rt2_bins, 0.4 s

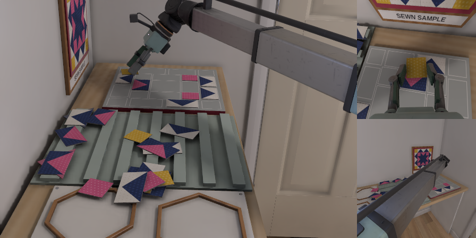R 1055 -153 69, 40 49 -77, 77 -64 -1, 50. Base. Camera 141 730 510, 57 -70 -44, -76 -65 4

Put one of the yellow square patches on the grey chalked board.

0 177 84 118 128 127 103 132 128 128 128
